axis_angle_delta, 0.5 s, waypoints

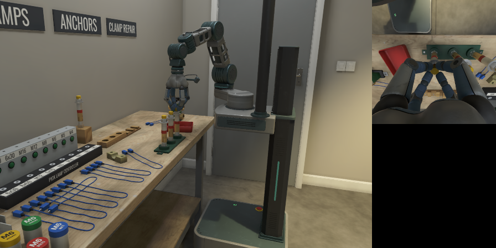R 325 262 164, 0 0 -100, 70 72 0, 17, tips 0 -16 156, 19 0 157, 0 20 157, -18 0 157. Base. Camera -161 1585 452, 30 -92 -26, -95 -32 1

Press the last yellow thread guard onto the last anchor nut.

position: 0.0 0.0 0.0; rotation: -0.61 0.02 -0.79 0.1; gripper: 3.8; thumb: 0.0 -1.2 0.0; index: 1.0 0.0 0.1; middle: 0.0 0.9 0.0; ring: -1.2 0.0 0.0
base: 0.0 0.0 0.0
